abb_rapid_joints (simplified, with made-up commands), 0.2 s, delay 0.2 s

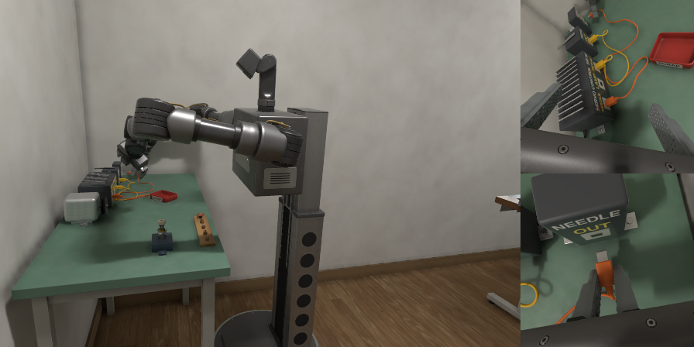R joints 104 72 -121 76 -48 5 98, 564 -641 892, 44 0 -90, -1 -100 0, 17. L joints 103 5 -105 94 -23 -2 -131, 538 -182 1040, 17 -78 -60, -65 37 -67, 110. Torso joints 704. Base. Camera 434 1203 1362, -29 -93 -25, -96 28 5
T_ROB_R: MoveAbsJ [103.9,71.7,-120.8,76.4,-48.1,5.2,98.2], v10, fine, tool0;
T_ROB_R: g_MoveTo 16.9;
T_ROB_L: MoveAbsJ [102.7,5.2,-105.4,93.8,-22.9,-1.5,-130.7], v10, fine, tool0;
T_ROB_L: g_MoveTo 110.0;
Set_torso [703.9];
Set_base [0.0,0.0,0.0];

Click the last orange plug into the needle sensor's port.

T_ROB_R: MoveAbsJ [103.2,70.4,-120.7,74.9,-47.8,5.8,98.4], v30, fine, tool0;
T_ROB_R: g_MoveTo 0.0;
T_ROB_L: MoveAbsJ [102.6,5.3,-105.5,93.7,-22.9,-1.4,-130.7], v10, fine, tool0;
Set_base [0.1,0.0,0.0];
